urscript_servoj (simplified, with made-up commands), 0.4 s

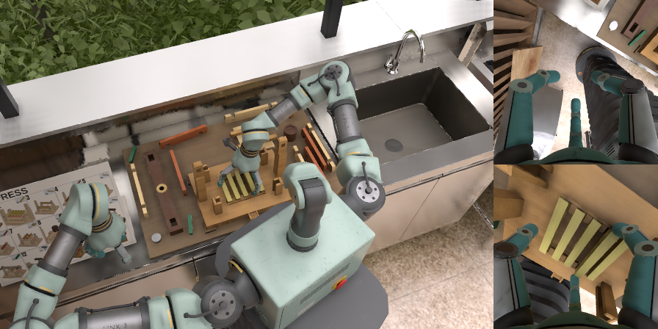R joints 102 36 -122 120 -112 61 -7, 431 -121 81, 6 20 -98, -27 -94 -21, 121, tips 0 -70 148, 61 32 146, -59 31 146. L joints 123 72 -94 128 -113 132 -38, 324 338 307, 0 0 -100, 65 -76 0, 56, tips 0 35 147, 31 -18 147, -31 -18 147. Torso joints 403. Base. Camera -245 350 1352, 46 -34 -82, -59 -81 0
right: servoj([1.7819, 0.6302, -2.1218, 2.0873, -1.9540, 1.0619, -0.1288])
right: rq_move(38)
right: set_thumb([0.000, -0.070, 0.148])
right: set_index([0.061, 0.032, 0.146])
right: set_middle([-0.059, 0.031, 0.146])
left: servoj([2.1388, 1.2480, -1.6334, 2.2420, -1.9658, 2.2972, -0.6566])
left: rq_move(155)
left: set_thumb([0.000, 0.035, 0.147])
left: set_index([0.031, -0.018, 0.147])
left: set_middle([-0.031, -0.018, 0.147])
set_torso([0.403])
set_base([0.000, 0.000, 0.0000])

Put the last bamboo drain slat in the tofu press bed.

right: servoj([1.7801, 0.6256, -2.1308, 2.1037, -1.9994, 1.0628, -0.0952])
right: rq_move(65)
right: set_index([0.053, 0.030, 0.147])
right: set_middle([-0.053, 0.030, 0.147])
left: set_thumb([0.000, 0.036, 0.147])
set_base([0.000, 0.000, 0.0001])
